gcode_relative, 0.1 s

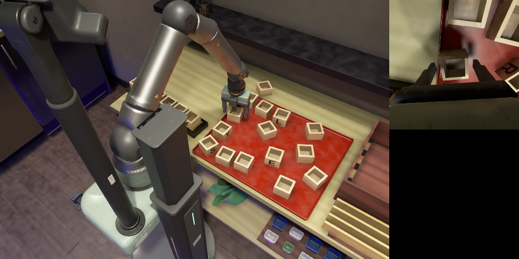R -28 -484 818, 0 0 -100, -97 -26 0, 84. Base. Camera -509 296 1795, 44 -47 -76, -78 -62 -7

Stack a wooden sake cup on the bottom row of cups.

G91 G1 X0.0 Y0.0 Z0.0 A0.0 B0.0 C0.0 S43.5
